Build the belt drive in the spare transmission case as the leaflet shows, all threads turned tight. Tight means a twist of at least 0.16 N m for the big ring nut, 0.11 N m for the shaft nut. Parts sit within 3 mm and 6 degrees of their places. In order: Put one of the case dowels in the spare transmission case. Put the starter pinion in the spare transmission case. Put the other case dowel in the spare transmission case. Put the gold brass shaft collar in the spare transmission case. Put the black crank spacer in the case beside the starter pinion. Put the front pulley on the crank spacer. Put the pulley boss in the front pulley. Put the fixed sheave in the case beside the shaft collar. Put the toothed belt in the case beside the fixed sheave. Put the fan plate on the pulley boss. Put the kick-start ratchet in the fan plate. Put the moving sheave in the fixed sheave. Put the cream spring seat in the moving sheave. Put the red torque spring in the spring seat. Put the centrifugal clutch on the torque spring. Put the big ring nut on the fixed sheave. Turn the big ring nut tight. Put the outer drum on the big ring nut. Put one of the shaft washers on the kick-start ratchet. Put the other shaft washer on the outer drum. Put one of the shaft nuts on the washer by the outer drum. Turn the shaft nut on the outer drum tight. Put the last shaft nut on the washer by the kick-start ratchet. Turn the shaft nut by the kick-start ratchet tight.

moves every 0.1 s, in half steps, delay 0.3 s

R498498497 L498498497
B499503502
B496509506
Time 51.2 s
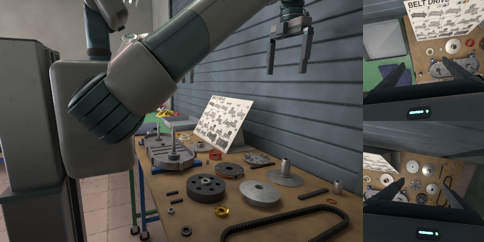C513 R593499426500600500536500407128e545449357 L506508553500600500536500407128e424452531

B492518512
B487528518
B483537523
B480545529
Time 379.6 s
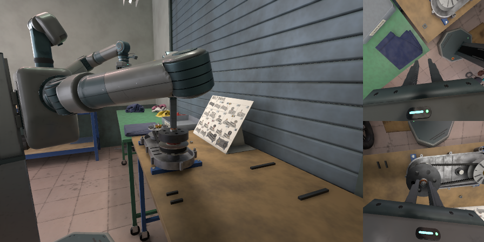C513 R489552442500600500478500598028e503501357 L405519561500600500484500401031e327473583

R501502497500366500500
R500502496500366500500
R500500496500364500500
R501500497501364502500e509500523
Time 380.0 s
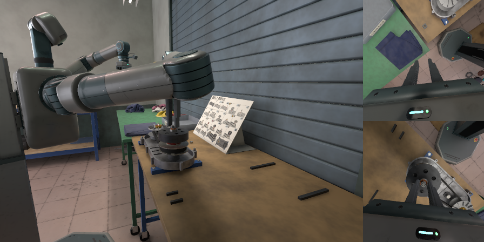C513 R489552442500600500420500560028e503502357 L405519561500600500484500401031e327473583

R501500497501364502500
R501502497500364500500
R500502496500364500500
R498502497500364500500
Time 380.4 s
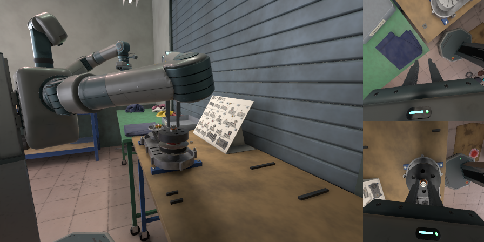C513 R489552441500600500403500474028e503503357 L405519561500600500484500401031e327473583

R499500498500366500500e511504526
R501502497500366500500
R501500497500364500500
R500502496500364500500e509502523
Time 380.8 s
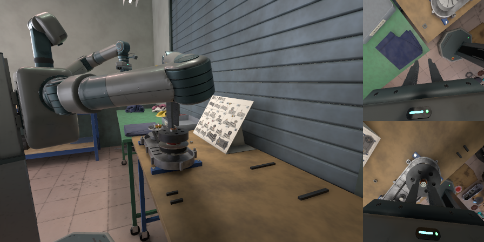C513 R489552441500600500443500418028e504505357 L405519561500600500484500401031e327473583

R500502496500364500500
R500500496500364500500
R501500497500372500500
R501502497500410500500
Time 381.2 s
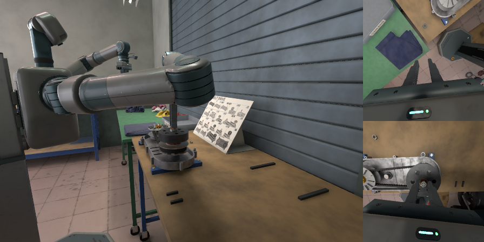C513 R489552442500600500529500404028e504506358 L405519561500600500484500401031e327473583

R501502497500452500500
hold
hold
hold
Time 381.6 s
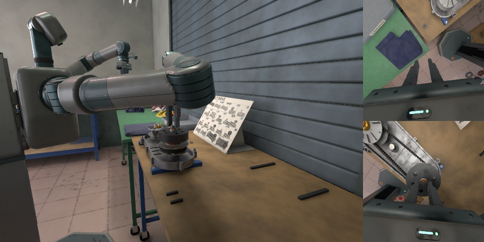C513 R489552442500600500586500449028e504507358 L405519561500600500484500401031e327473583

R501500497500500500472
hold
hold
hold
